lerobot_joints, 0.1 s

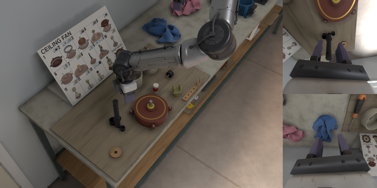R joints -39 11 -48 133 -22 -98 84, 60 -56 248, 1 0 -100, 67 74 0, 45. L joints 36 54 -67 86 61 -67 39, 455 389 200, -1 0 -100, -12 99 0, 40. Torso joints 671. Base. Camera 615 1105 1105, -19 -60 -78, -96 30 0
{"right_j1.pos": -38.6, "right_j2.pos": 10.9, "right_j3.pos": -47.9, "right_j4.pos": 132.9, "right_j5.pos": -21.8, "right_j6.pos": -97.6, "right_j7.pos": 84.1, "right_grip.pos": 48, "left_j1.pos": 36.1, "left_j2.pos": 53.6, "left_j3.pos": -66.9, "left_j4.pos": 85.6, "left_j5.pos": 60.6, "left_j6.pos": -66.6, "left_j7.pos": 38.9, "left_grip.pos": 42, "t1.pos": 671.3, "forward.pos": 0.0, "left.pos": 0.0, "turn_left.pos": 0.0}

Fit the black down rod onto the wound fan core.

{"right_j1.pos": -38.7, "right_j2.pos": 10.8, "right_j3.pos": -47.9, "right_j4.pos": 133.1, "right_j5.pos": -21.9, "right_j6.pos": -97.8, "right_j7.pos": 84.1, "right_grip.pos": 48, "left_j1.pos": 38.9, "left_j2.pos": 52.3, "left_j3.pos": -65.4, "left_j4.pos": 82.9, "left_j5.pos": 62.5, "left_j6.pos": -69.6, "left_j7.pos": 52.1, "left_grip.pos": 42, "t1.pos": 670.2, "forward.pos": 0.0, "left.pos": 0.0, "turn_left.pos": 0.0}
